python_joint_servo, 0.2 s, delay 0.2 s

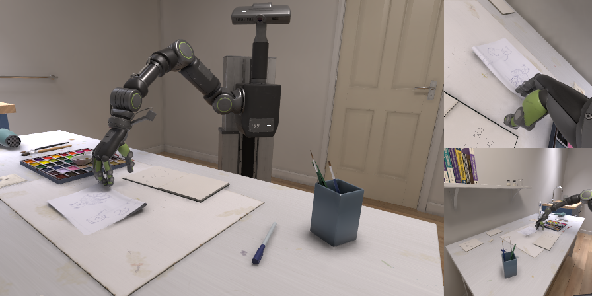R joints 166 42 -34 87 -33 -35 19, 422 -514 42, -12 22 -97, 67 -70 -24, 57, tips 16 13 113, 24 84 113, 6 88 114, -11 88 111, -28 87 96. Torso joints 609. Camera 1197 -370 317, -95 18 -25, 18 98 2
arm.servo_j([2.892, 0.729, -0.588, 1.515, -0.572, -0.618, 0.338])
arm.gripper.move(0.057)
arm.move_thumb(0.016, 0.013, 0.113)
arm.move_index(0.024, 0.084, 0.113)
arm.move_middle(0.006, 0.088, 0.114)
arm.move_ring(-0.011, 0.088, 0.111)
arm.move_little(-0.028, 0.087, 0.096)
torso.move(0.609)

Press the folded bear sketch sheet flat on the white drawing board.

arm.servo_j([2.842, 0.727, -0.590, 1.519, -0.532, -0.572, 0.318])
arm.move_index(0.025, 0.087, 0.113)
arm.move_little(-0.028, 0.088, 0.096)
